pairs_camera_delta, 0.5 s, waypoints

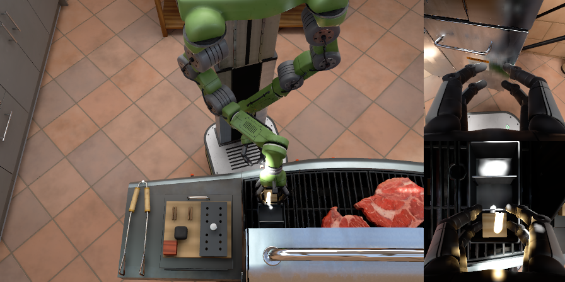R 222 216 1398, 4 78 62, -100 2 4, 41, tips 19 -28 147, 18 28 146, -18 30 146, -18 -30 147. L 205 100 1770, 19 98 8, -98 19 -5, 28, tips 18 22 147, 18 -22 147, -18 -22 147, -18 22 147. Base. Camera 2318, -4 -43 -90

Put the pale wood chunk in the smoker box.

R: position x=-1 y=-2 z=-2 rotation rx=+0.0 ry=+0.0 rz=+0.0 grip=+22 thumb thumb_x=+0 thumb_y=-11 thumb_z=+0 index index_x=+0 index_y=+11 index_z=+0 middle middle_x=+0 middle_y=+4 middle_z=+0 ring ring_x=+0 ring_y=-4 ring_z=-1 | L: position x=+0 y=+0 z=+0 rotation rx=+0.0 ry=+0.1 rz=+0.0 grip=+1 thumb thumb_x=+0 thumb_y=+0 thumb_z=+0 index index_x=+0 index_y=+0 index_z=+0 middle middle_x=+0 middle_y=+0 middle_z=+0 ring ring_x=+0 ring_y=+0 ring_z=+0 | base forward=+0 left=+0 turn_left=+0.0
